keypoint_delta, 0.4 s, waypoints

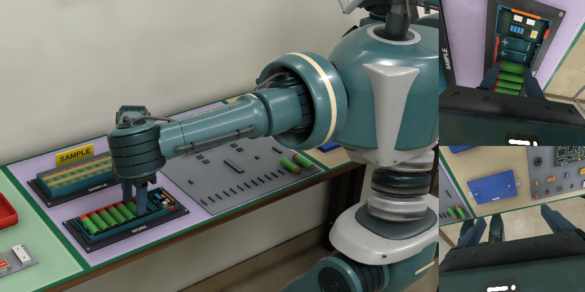R 442 714 1651, 1 100 0, 80 -1 60, 110. L -147 900 1235, -1 100 0, 60 0 -80, 48. Base. Camera 934, 2 52 86, 100 -5 0

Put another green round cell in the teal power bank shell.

R497499501501501499501500499 L520482511517499480484499524 B500500500
